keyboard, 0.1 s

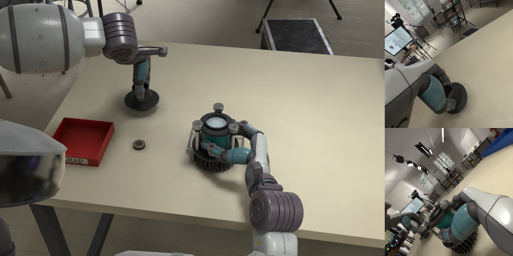R 65 675 727, -77 17 62, 62 -3 78, 58, tips 27 18 153, 32 97 155, 7 96 155. L -141 673 930, 0 100 -1, -2 -1 -100, 39, tips 21 -28 153, 30 -87 154, 5 -88 154. Base. Camera 746, 0 66 75, 100 0 0

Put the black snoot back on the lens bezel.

R> x15 L> d7 r13 s8 e1 x15
